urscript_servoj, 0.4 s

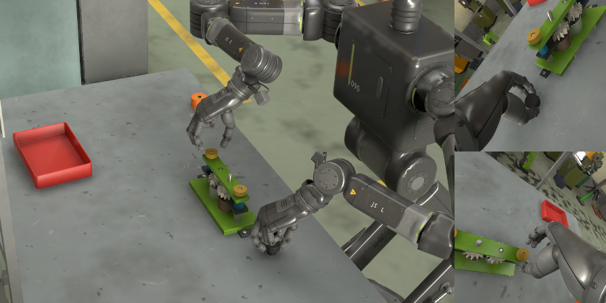R joints 90 30 -86 122 53 -103 101, 432 -82 126, 0 0 -100, 97 -26 0, 38, tips 15 20 124, 23 73 125, 6 74 125, -10 40 66, -21 39 60. L joints 47 59 -57 130 45 -68 40, 403 180 26, 0 0 -100, -90 43 0, 26, tips 15 -27 124, 25 -68 125, 5 -68 126, -10 -43 56, -22 -42 50. Torso joints 285. Base. Camera 1080 1219 1106, -39 -73 -57, -90 43 6
servoj([1.5692, 0.5317, -1.4947, 2.1358, 0.9309, -1.8020, 1.7679]) # right
rq_move(154) # right
set_thumb([0.015, 0.020, 0.124]) # right
set_index([0.023, 0.073, 0.125]) # right
set_middle([0.006, 0.074, 0.125]) # right
set_ring([-0.010, 0.040, 0.066]) # right
set_little([-0.021, 0.039, 0.060]) # right
servoj([0.8194, 1.0349, -1.0013, 2.2617, 0.7835, -1.1810, 0.7005]) # left
rq_move(185) # left
set_thumb([0.015, -0.027, 0.124]) # left
set_index([0.025, -0.068, 0.125]) # left
set_middle([0.005, -0.068, 0.126]) # left
set_ring([-0.010, -0.043, 0.056]) # left
set_little([-0.022, -0.042, 0.050]) # left
set_torso([0.285])
set_base([0.000, 0.000, 0.0000])

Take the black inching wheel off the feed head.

servoj([1.5362, 0.5258, -1.5396, 2.1312, 0.8798, -1.7758, 1.7945]) # right
set_index([0.024, 0.073, 0.125]) # right
set_middle([0.006, 0.073, 0.125]) # right
set_ring([-0.009, 0.040, 0.066]) # right
servoj([0.8134, 1.0343, -1.0043, 2.2571, 0.7765, -1.1745, 0.7005]) # left
rq_move(225) # left
set_thumb([0.016, -0.059, 0.112]) # left
set_index([0.022, -0.051, 0.120]) # left
set_middle([0.005, -0.051, 0.118]) # left
set_little([-0.021, -0.041, 0.051]) # left
set_torso([0.286])
